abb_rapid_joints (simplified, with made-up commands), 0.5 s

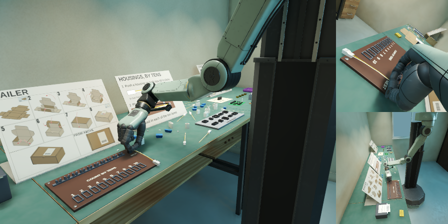R joints 95 21 60 49 -95 -103, 208 -458 801, 24 7 -97, 96 12 25, 0, tips 23 50 128, 25 64 130, 8 54 76, -14 52 67. Torso joints 737. Base. Camera 701 134 1157, -74 -62 -26, -64 77 -2
MoveAbsJ [94.8,20.9,59.6,49.4,-94.9,-103.4], v10, fine, tool0;
g_MoveTo 0.0;
Set_thumb [22.9,49.6,128.2];
Set_index [25.4,63.9,130.2];
Set_middle [8.0,53.8,75.9];
Set_ring [-13.6,51.7,67.5];
Set_torso [737.3];
Set_base [0.0,0.0,0.0];

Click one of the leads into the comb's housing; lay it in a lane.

MoveAbsJ [94.8,21.8,58.2,49.3,-94.6,-103.8], v20, fine, tool0;
g_MoveTo 0.5;
Set_thumb [24.1,60.0,121.8];
Set_index [27.0,54.6,124.1];
Set_middle [8.0,53.0,76.6];
Set_ring [-13.6,50.8,68.0];
